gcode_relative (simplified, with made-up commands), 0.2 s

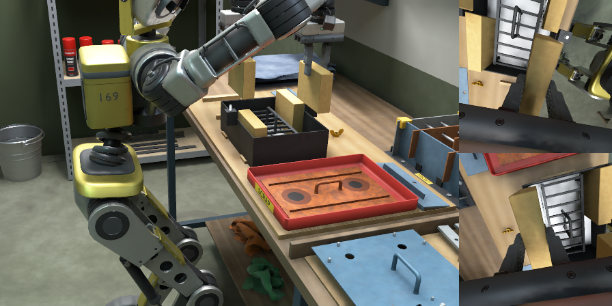R 433 -136 232, 0 0 -100, -100 -1 0, 32. L 284 -3 235, 0 0 -100, -100 -2 0, 32. Base. Camera -150 -1295 601, 27 86 -43, 96 -29 2

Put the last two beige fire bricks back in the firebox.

T1 G91 G1 X-4.2 Y1.0 Z-7.6 A0.0 B0.0 C0.0 S0.0
T2 G91 G1 X-9.2 Y-3.8 Z-9.5 A0.0 B0.0 C0.0 S21.7
